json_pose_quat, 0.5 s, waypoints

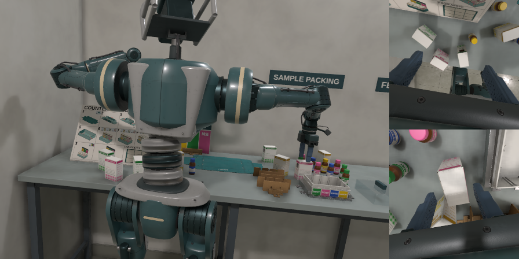R 500 -548 113, 0 0 -100, -96 -27 0, 60. L 324 266 323, -1 -1 -100, 6 -100 1, 97. Base. Camera -827 -229 482, 96 17 -21, 19 -98 7
{"right": {"position": [0.500, -0.548, 0.113], "rotation": [0.001, -0.796, 0.606, 0.002], "gripper": 0.060}, "left": {"position": [0.324, 0.266, 0.323], "rotation": [0.005, 0.999, 0.032, -0.004], "gripper": 0.097}, "base": [0.000, 0.000, 0.000]}

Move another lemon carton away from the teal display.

{"right": {"position": [0.525, -0.433, 0.141], "rotation": [0.001, -0.917, 0.398, 0.000], "gripper": 0.098}, "left": {"position": [0.354, 0.157, 0.227], "rotation": [0.006, 0.982, 0.191, -0.008]}}
